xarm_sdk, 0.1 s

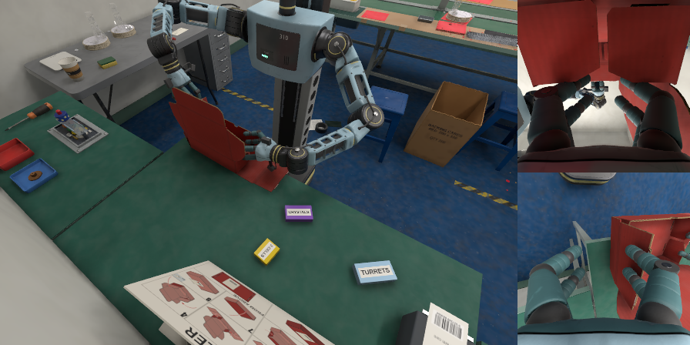R 454 -185 919, 1 37 -93, 3 93 37, 58, tips 19 -37 131, 19 37 131, -19 37 131, -19 -37 131. L 489 98 890, -2 -98 -18, 100 -2 3, 39, tips 18 30 130, 19 -25 130, -19 -25 130, -19 25 130. Base. Camera 968 498 1489, -51 -36 -78, -56 83 -1
right.set_servo_cartesian([453.5, -185.2, 919.0, 158.6, -0.3, 178.5])
right.set_gripper_position(440)
right.move_thumb(18.7, -37.0, 131.1)
right.move_index(18.6, 37.0, 131.4)
right.move_middle(-18.6, 37.1, 131.3)
right.move_ring(-18.6, -37.1, 131.2)
left.set_servo_cartesian([489.2, 97.9, 890.5, 171.6, 79.8, 80.6])
left.set_gripper_position(296)
left.move_thumb(18.0, 29.8, 130.1)
left.move_index(18.6, -25.3, 129.9)
left.move_middle(-18.6, -24.7, 129.7)
left.move_ring(-18.6, 24.9, 129.7)
base.move(0.0, 0.0, 0.0)

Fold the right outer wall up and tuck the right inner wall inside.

right.set_servo_cartesian([453.6, -170.8, 918.6, 156.7, -0.2, 178.6])
right.set_gripper_position(447)
right.move_thumb(18.7, -37.1, 131.1)
right.move_index(18.6, 37.5, 131.5)
right.move_middle(-18.6, 37.5, 131.3)
right.move_ring(-18.6, -37.5, 131.3)
left.set_servo_cartesian([488.0, 95.8, 886.9, 176.7, 80.1, 85.6])
left.set_gripper_position(347)
left.move_thumb(19.0, 32.8, 131.1)
left.move_index(18.6, -30.3, 130.9)
left.move_middle(-18.6, -30.7, 130.7)
left.move_ring(-18.6, 30.9, 130.7)
